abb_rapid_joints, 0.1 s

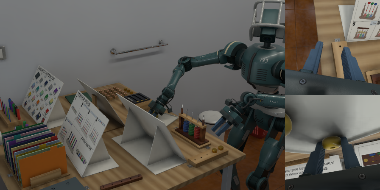R joints 69 48 -91 79 -141 40 61, 648 -320 20, 70 -4 -71, 7 100 0, 30. L joints 80 50 -77 89 67 -52 -156, 651 243 198, 68 -23 -70, -31 -95 1, 35. Torso joints 395. Base. Camera 1760 1275 994, -52 -77 -38, -83 56 -1
T_ROB_R: MoveAbsJ [68.7,48.4,-90.9,79.3,-141.4,40.1,61.1], vmax, fine, tool0;
T_ROB_R: g_MoveTo 29.7;
T_ROB_L: MoveAbsJ [80.0,50.4,-76.8,88.7,66.7,-52.4,-155.5], vmax, fine, tool0;
T_ROB_L: g_MoveTo 34.7;
Set_torso [395.4];
Set_base [0.0,0.0,0.0];

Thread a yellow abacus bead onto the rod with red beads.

T_ROB_R: MoveAbsJ [70.4,49.5,-90.4,81.6,-139.8,42.3,59.9], vmax, fine, tool0;
T_ROB_R: g_MoveTo 24.9;
T_ROB_L: MoveAbsJ [80.0,50.5,-76.8,88.8,66.7,-52.4,-155.5], vmax, fine, tool0;
Set_base [0.0,-0.2,0.0];
